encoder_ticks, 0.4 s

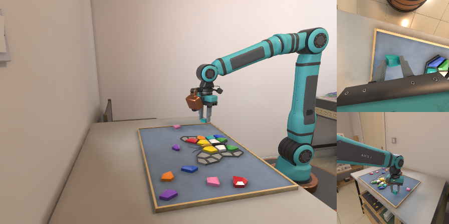R joints 8 -2 112 0 70 -29, 610 -81 63, 0 0 -100, -35 94 0, 36. Camera 1084 787 355, -30 -92 -26, -95 31 0
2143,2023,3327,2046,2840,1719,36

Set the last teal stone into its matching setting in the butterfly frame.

2012,2041,3304,2050,2843,2358,27
